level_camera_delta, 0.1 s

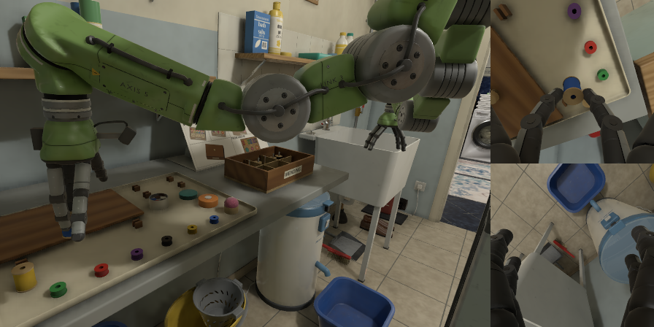R 615 268 1158, 0 100 0, -100 0 -8, 126, tips 18 -74 147, 18 74 147, -18 74 147, -18 -74 147. L -257 222 407, -1 100 0, 30 0 -95, 126, tips 18 103 128, 18 -105 127, -18 -18 155, -18 21 155. Base. Camera 331, 1 31 95, 100 -5 0

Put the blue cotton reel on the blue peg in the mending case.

R500500500500500500500 L526480539500500499500i500499499m500502500r500498500 B500500500
